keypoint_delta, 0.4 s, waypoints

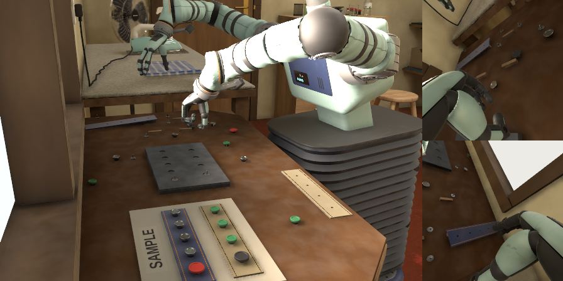R -176 242 1337, 0 100 0, -64 0 -77, 81, tips 13 -10 103, 18 89 104, 3 90 105. L -43 349 1066, 0 100 -1, 75 -1 -66, 10, tips 15 -23 91, 14 -56 92, 6 -36 62. Base. Camera 406, 0 34 94, 100 0 0

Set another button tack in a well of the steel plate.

R500500500t500500500 L478501658496501494498501508t500501500i500500500m500500500 B500500500
